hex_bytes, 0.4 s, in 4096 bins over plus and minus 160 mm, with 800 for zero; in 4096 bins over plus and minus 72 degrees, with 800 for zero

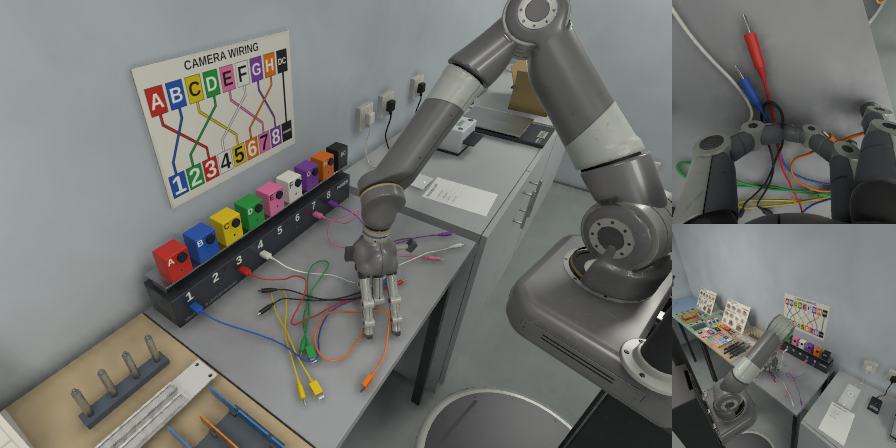R 81 701 642, -5 99 -10, 24 -8 -97, 0, tips 0 -12 157, 30 105 171, 0 6 159, -30 99 175. Base. Camera 1558, 0 60 80, 100 -1 0

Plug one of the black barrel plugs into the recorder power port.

7C38236C37FE7FE80EFFA80080080080078F8368008008008007DC815800800800
